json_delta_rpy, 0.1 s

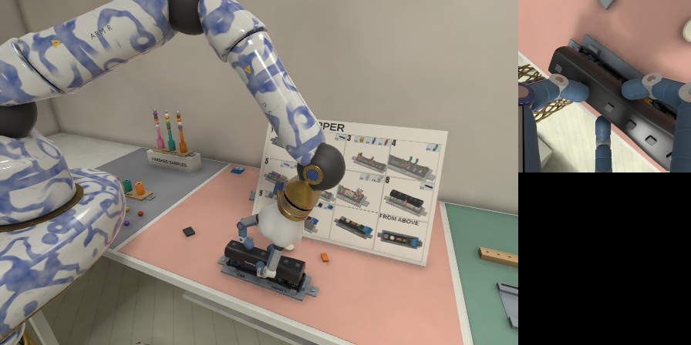R 261 -339 53, 0 45 -89, 0 -89 -45, 40, tips 0 -27 131, 26 13 132, -26 13 132. Base. Camera -145 -545 467, 81 40 -44, 43 -90 -2

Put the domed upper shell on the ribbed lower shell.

{"arm": {"position": {"x": 0.8, "y": -0.2, "z": -0.3}, "rotation": {"roll": -0.3, "pitch": 0.0, "yaw": 0.0}, "grip": 0.18}}
